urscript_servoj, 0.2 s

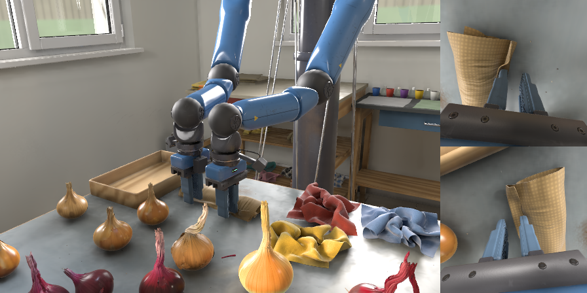R joints -20 31 59 0 -90 -64, 585 -27 20, 0 1 -100, -100 9 0, 22. L joints -13 30 62 0 -91 -82, 596 92 21, 0 0 -100, 100 -9 0, 22. Torso joints 655. Base. Camera 1262 589 452, -75 -58 -31, -60 80 -3
servoj([-0.3547, 0.5493, 1.0257, 0.0055, -1.5724, -1.1234]) # right
rq_move(194) # right
servoj([-0.2340, 0.5212, 1.0740, 0.0029, -1.5964, -1.4240]) # left
rq_move(195) # left
set_torso([0.655])
set_base([0.000, 0.000, 0.0000])

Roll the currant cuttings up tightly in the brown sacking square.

servoj([-0.3514, 0.5637, 1.0179, 0.0057, -1.5790, -1.1268]) # right
rq_move(189) # right
servoj([-0.2338, 0.5343, 1.0683, 0.0028, -1.6030, -1.4243]) # left
rq_move(190) # left
set_base([0.000, 0.000, -0.0001])
